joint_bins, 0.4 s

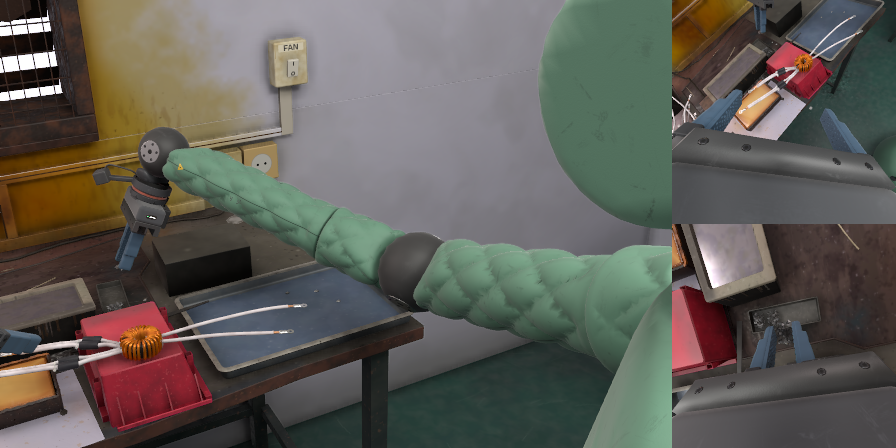R joints 65 23 -35 51 -116 88 -51, 1080 -301 809, 20 40 -89, 89 -45 -1, 23. L joints 51 32 -32 113 -110 80 -34, 798 72 990, 38 -68 -62, -91 -17 -38, 110. Torso joints 537. Camera 39 392 1441, 56 -70 -43, -79 -62 -2

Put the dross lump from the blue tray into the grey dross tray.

141 113 120 91 123 118 115 51 128 128 128 128 128 128 128 255 128
